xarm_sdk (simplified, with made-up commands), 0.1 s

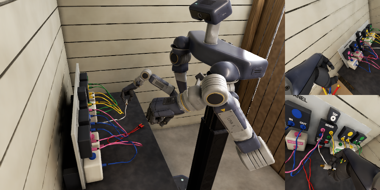R 400 -304 269, 11 12 -99, 89 -46 4, 10, tips 15 34 124, 24 58 125, 7 59 125, -10 42 56, -22 42 51. L 407 343 585, 12 -25 -96, -88 43 -22, 12, tips 15 -28 124, 16 -66 125, 6 -44 75, -10 -40 66, -21 -39 59. Base. Camera 598 864 1014, -22 -83 -51, -97 24 2
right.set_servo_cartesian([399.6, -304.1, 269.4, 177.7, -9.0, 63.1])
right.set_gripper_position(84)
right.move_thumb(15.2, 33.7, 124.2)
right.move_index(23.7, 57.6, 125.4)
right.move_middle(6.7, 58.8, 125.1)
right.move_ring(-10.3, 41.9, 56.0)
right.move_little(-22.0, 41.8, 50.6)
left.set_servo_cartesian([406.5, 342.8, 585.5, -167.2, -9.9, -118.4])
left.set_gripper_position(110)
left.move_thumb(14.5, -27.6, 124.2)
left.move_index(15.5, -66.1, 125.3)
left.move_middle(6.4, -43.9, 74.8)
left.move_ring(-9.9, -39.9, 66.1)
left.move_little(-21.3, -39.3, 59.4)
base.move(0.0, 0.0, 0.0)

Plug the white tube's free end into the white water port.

right.set_servo_cartesian([400.5, -304.4, 271.2, 177.7, -8.9, 62.6])
right.set_gripper_position(0)
right.move_thumb(16.1, 48.8, 119.1)
right.move_index(22.1, 49.4, 122.4)
right.move_middle(6.1, 51.8, 122.1)
right.move_ring(-10.5, 42.1, 56.0)
right.move_little(-21.6, 41.8, 50.4)
left.set_servo_cartesian([406.3, 342.9, 585.9, -167.2, -9.8, -118.4])
left.set_gripper_position(109)
left.move_thumb(14.7, -28.0, 124.2)
left.move_index(15.4, -66.1, 125.3)
left.move_middle(6.3, -43.9, 74.7)
left.move_ring(-10.0, -39.9, 65.5)
left.move_little(-20.7, -39.3, 58.6)
base.move(-0.1, 0.0, 0.0)
